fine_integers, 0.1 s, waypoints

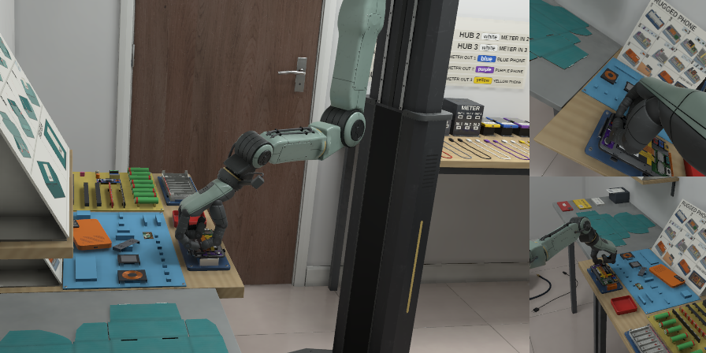R 553 108 35, 2 12 -99, 95 -31 -2, 0, tips 22 44 129, 25 67 131, 8 52 89, -13 49 80. Camera 1319 1510 705, -53 -80 -29, -85 53 9
55334,10816,3531,-24712,-17880,-1306,0,2241,4417,12866,2454,6727,13079,809,5207,8903,-1337,4866,7966

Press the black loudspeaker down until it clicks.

55404,10898,3541,-24866,-17739,-1386,44,2212,4495,12907,2430,6772,13109,805,5212,8920,-1336,4818,7978
